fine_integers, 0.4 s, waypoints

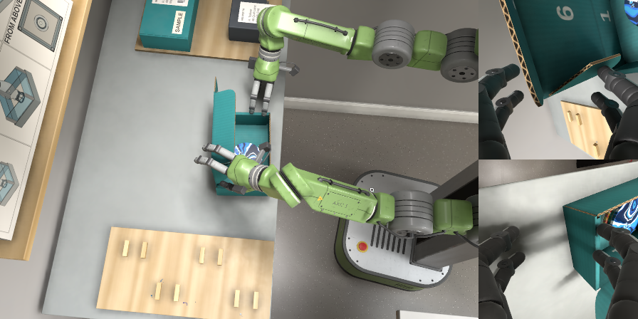R 656 -76 60, 0 47 -88, -3 88 47, 90, tips 18 -53 147, 18 53 147, -18 53 147, -18 -53 147. L 710 205 200, 74 -20 -64, -61 17 -77, 91, tips 19 54 147, 18 -53 146, -18 -53 146, -18 52 147. Base. Camera 557 551 1287, 9 -33 -94, -97 -25 0
65559,-7564,5972,-537,30429,7587,9031,1814,-5288,14651,1842,5343,14714,-1842,5313,14656,-1842,-5261,14653,71021,20468,19974,-14825,19511,-9153,9095,1879,5376,14716,1842,-5319,14638,-1842,-5321,14649,-1842,5243,14677,0,0,0

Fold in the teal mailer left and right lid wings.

65355,-7677,4998,-489,30653,7138,7531,1817,-5257,14645,1842,4533,14709,-1842,4030,14751,-1842,-5299,14650,71320,24505,19927,-15254,19083,-8904,8843,1957,5189,14618,1842,-5386,14682,-1842,-5344,14673,-1842,5271,14675,-18,-4,2
